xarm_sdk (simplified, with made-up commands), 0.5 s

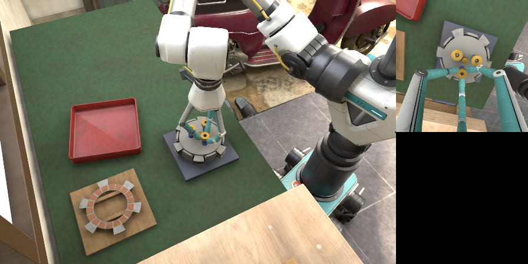R 460 -251 101, 0 0 -100, -86 51 0, 17, tips 0 -15 198, 13 8 199, -14 8 199. Camera 814 87 787, -41 -42 -81, -73 68 2
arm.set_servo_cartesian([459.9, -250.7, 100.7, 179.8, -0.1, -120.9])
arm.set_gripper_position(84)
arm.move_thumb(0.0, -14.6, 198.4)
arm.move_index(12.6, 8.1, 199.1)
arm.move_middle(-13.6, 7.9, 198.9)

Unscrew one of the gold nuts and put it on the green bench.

arm.set_servo_cartesian([459.5, -250.2, 101.6, 179.8, 0.1, -47.7])
arm.set_gripper_position(12)
arm.move_thumb(0.0, 2.2, 192.4)
arm.move_index(-10.8, -7.4, 188.2)
arm.move_middle(10.4, -4.3, 187.9)
